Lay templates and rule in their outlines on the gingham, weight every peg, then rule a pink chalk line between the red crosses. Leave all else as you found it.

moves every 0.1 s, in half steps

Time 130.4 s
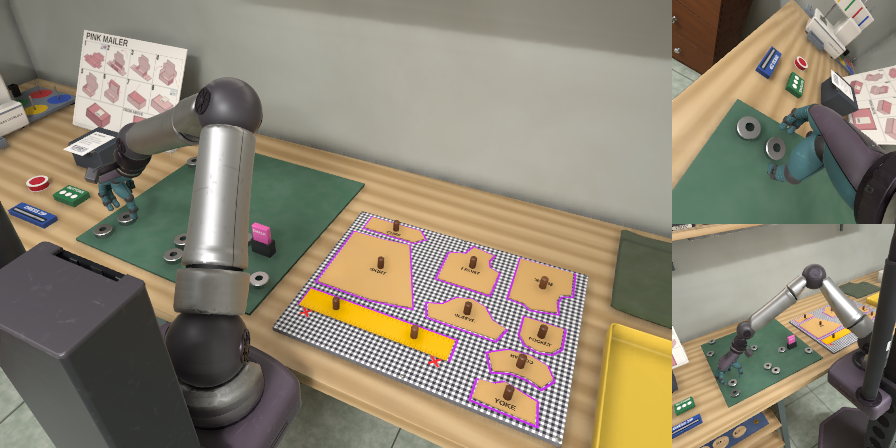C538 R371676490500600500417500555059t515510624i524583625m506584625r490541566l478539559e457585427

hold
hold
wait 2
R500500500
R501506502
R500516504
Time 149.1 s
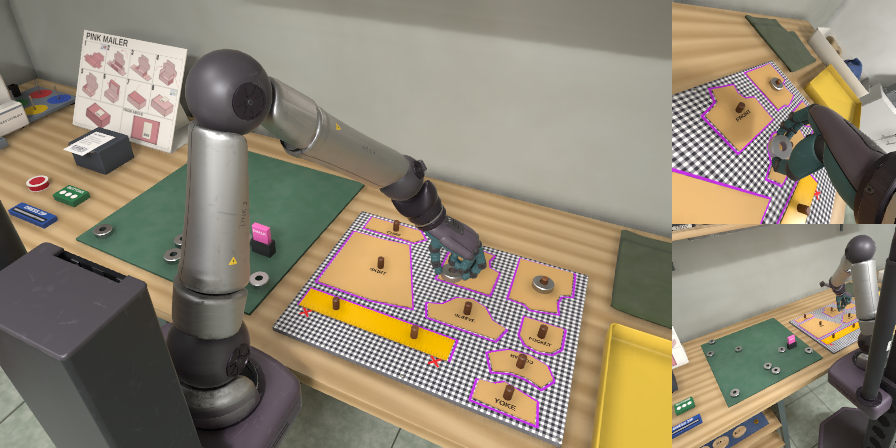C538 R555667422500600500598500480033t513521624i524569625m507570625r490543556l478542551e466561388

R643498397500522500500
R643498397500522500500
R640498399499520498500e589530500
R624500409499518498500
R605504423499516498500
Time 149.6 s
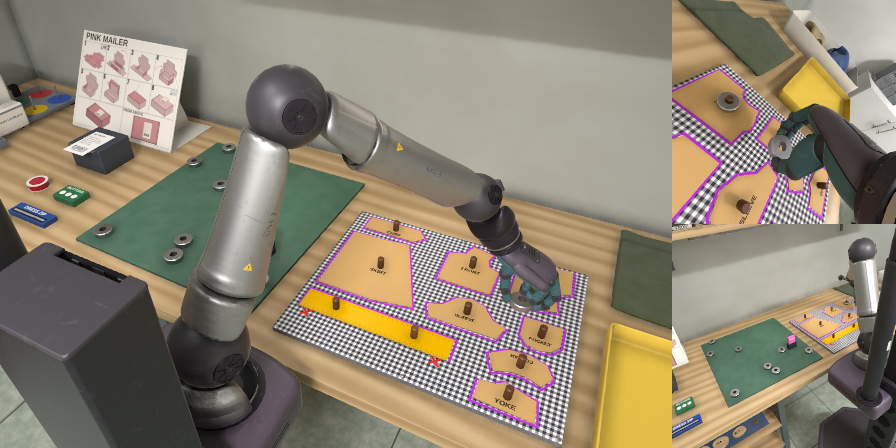C538 R582667403500600500594500467033t514521624i524569625m507570625r490543556l478542551e482566389

R575512445
R546520466502508499500
R522522482
R507518492
R503510496499500498500
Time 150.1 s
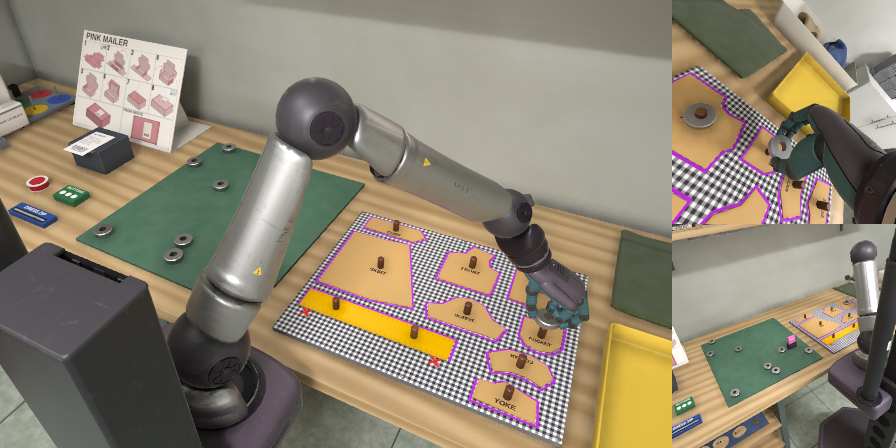C538 R591671397500600501593500463033t514521624i524569625m507570625r490543556l478542551e491571389

R499504498
hold
hold
hold
Rt504522494m499489496
R497498499
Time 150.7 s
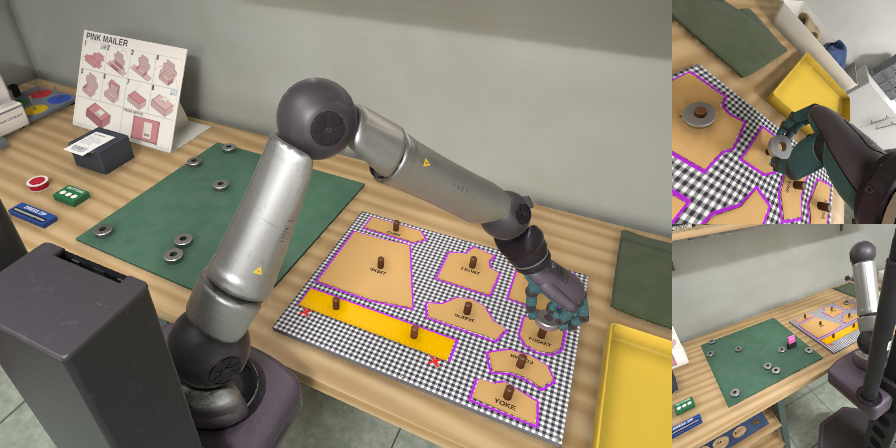C538 R591671397500600500593500463033t515521624i524569625m506570625r490543556l478542551e491571390

R496498500
hold
hold
R497498499
Rt501521495
hold
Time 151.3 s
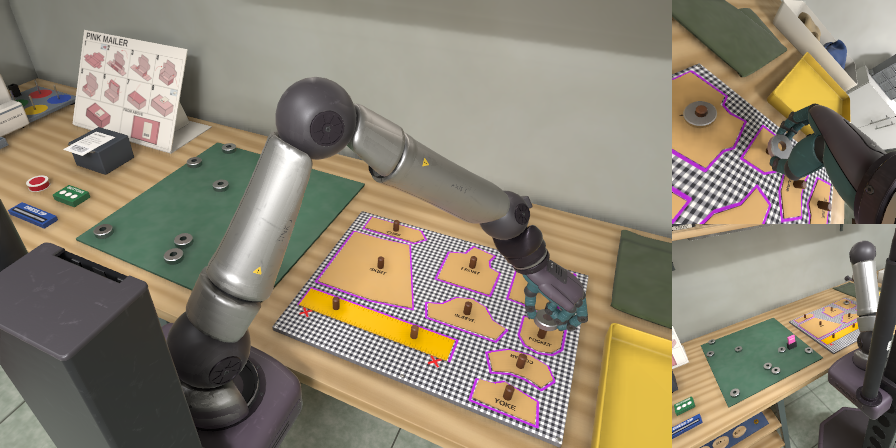C538 R590671398500600500593500463033t516521624i524569625m506570625r490543556l478542551e491571390

hold
R499500498
R499502498
R498506496
R498508496
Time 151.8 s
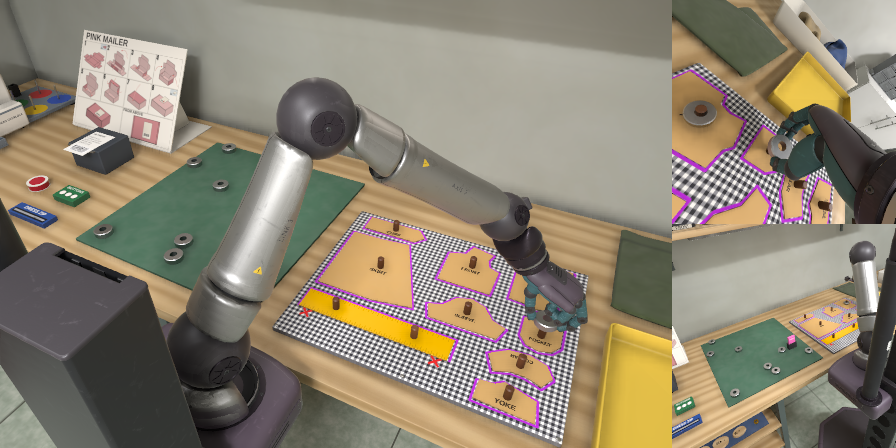C538 R590672397500600500593500463033t515521624i524569625m506570625r490543556l478542551e491571390

R499510498
R499512498
R499514498
R499514498t500522495
R497514499
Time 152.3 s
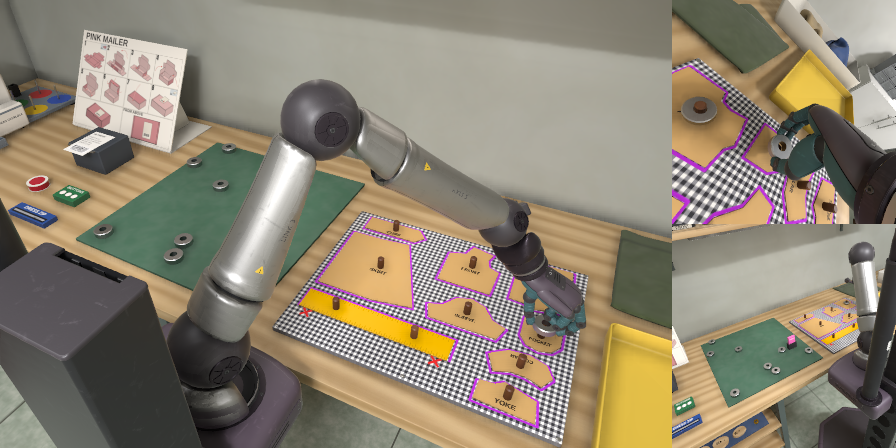C538 R590675397500600500593500463033t515521624i524569625m506570625r490543556l478542551e492572391

R497512499
R497512499
R499512498
R499512498
R499514498
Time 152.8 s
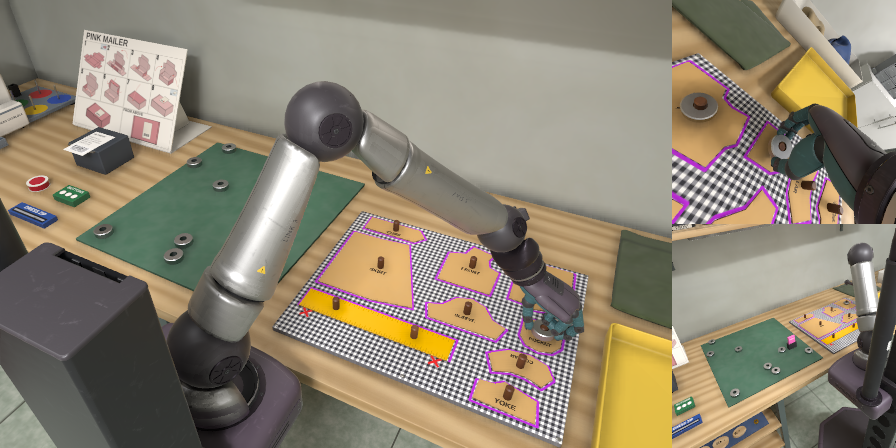C538 R590678397500600500593500463033t514521624i524569625m506570625r490543556l478542551e493573393

R497514499
R497514499
R498510501
hold
hold
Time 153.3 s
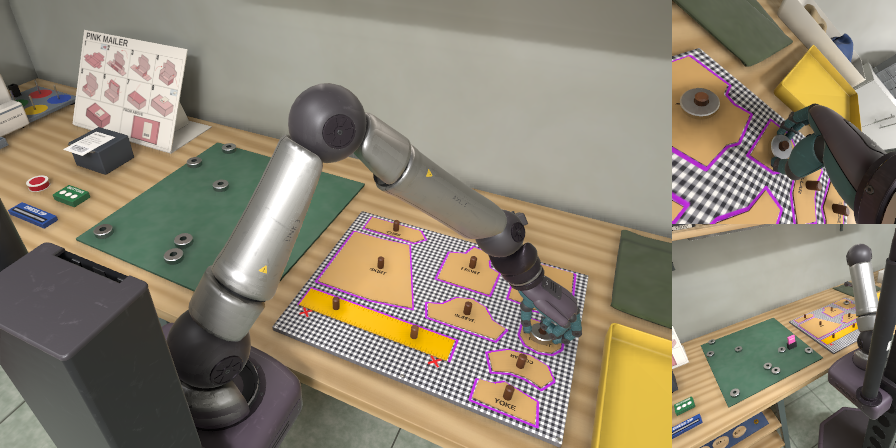C538 R590680397500600500593500463033t514521624i524569625m506570625r490543556l478542551e494574394

hold
R499500498t502517496i499493498m500492497
R499502498t501506499i500497499m500497499
R499500498t500499500i500501500m500501500
R497492499t500497500i500503500m500503500
R492472502t500495500i500505500m500505500
R484446508500496500500t501488500i500514500m500513500r500498504l500498504
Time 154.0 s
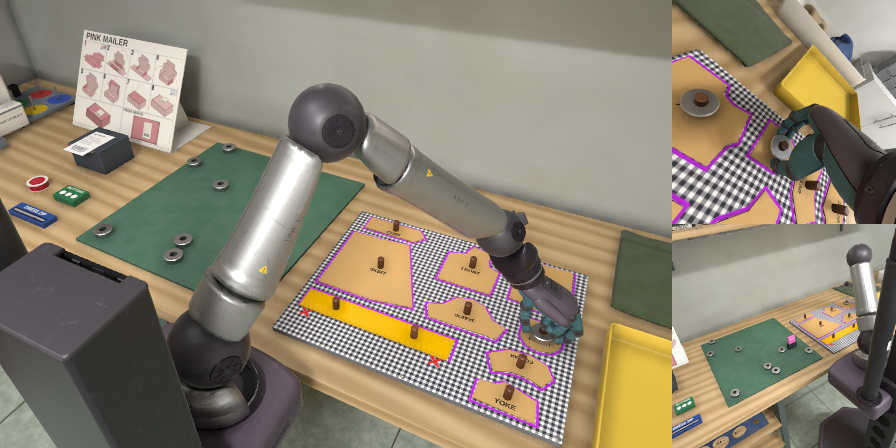C538 R590680397500600500593500463039t514519624i524572625m506573625r490543556l478542551e494574394

R460420527500488500500t501490500i500512500m500511500r500499503l500499503
R432402547500480500500t501494500i500508500m500507500r500498507l501498506
R402398571500470500500m500501500r500499504l501500503
R377404590500462500500t500501500r500500504l500500503
R362430600500458500500r500500502l500500502
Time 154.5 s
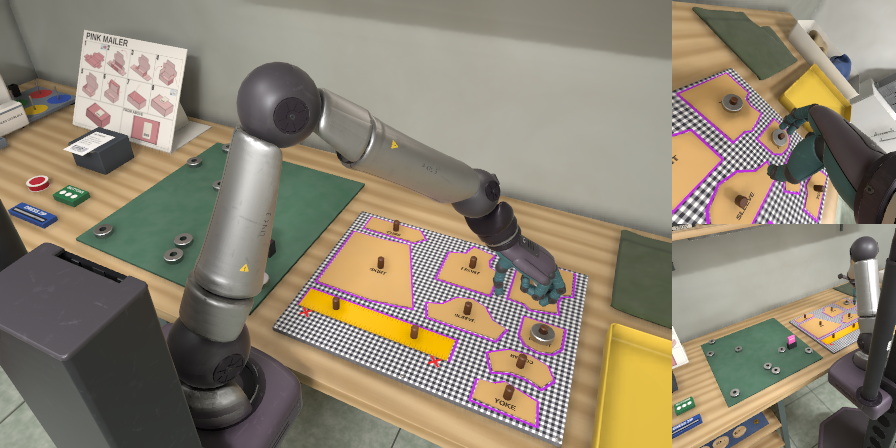C538 R577662407501600500597499476060t515509624i524584625m506584625r490541563l478540557e478564386

R352456603500454500500r500500502
R350480602501454502500r500500502
R349492600501454502500r500500502l501500501
R348496598501454502500
R347498596500454500500r500499501
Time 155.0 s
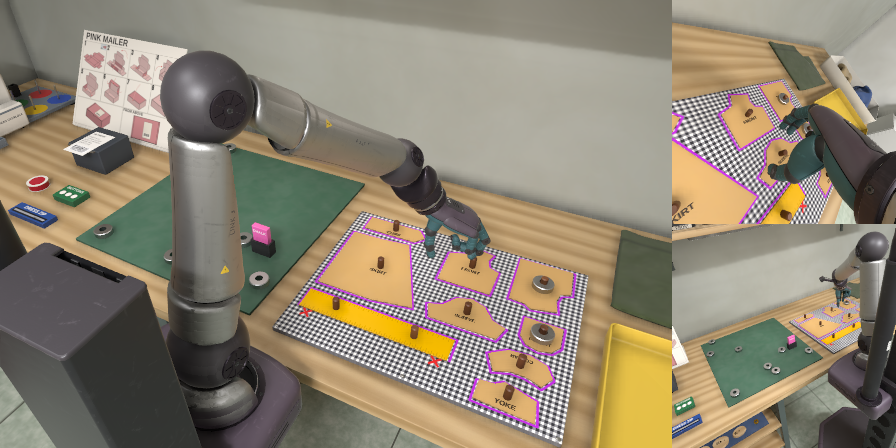C538 R548657428501600500600499507059t515510624i524584625m506584625r490541566l479540559e461558377

R345498593500454500500l500499501
R344498591501454502500
R344498587501454502500
R342500581501454502500
R342500577501454502500
